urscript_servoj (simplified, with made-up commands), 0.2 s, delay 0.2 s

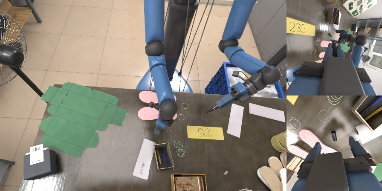R joints -10 25 68 0 -93 -48, 575 -131 67, -1 0 -100, 85 -53 0, 94. L joints 9 10 110 50 -97 15, 540 115 265, 33 -72 -62, -3 -66 75, 16. Torso joints 715. Base. Camera 882 -271 973, -47 4 -88, -1 100 5
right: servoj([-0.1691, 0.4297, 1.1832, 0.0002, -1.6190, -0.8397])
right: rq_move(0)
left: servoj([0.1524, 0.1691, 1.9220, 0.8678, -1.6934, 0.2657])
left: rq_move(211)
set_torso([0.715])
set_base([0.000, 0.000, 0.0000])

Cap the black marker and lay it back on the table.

right: servoj([-0.1609, 0.4385, 1.0536, 0.0046, -1.4938, -0.8482])
right: rq_move(120)
left: rq_move(255)
set_base([0.000, 0.000, 0.0003])
